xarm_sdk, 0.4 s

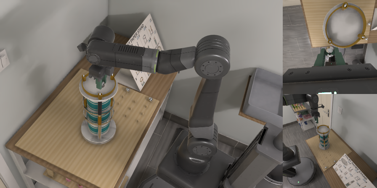R 500 104 1213, 1 0 -100, 16 -99 0, 25. Base. Camera 39 702 2066, 27 -58 -76, -83 -54 11
arm.set_servo_cartesian([500.1, 103.7, 1213.3, 179.8, -0.3, 9.2])
arm.set_gripper_position(195)
base.move(0.0, 0.0, 0.0)

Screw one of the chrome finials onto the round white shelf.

arm.set_servo_cartesian([499.9, 104.0, 1200.9, 180.0, -0.3, 9.2])
arm.set_gripper_position(0)
base.move(-0.1, 0.1, 0.0)
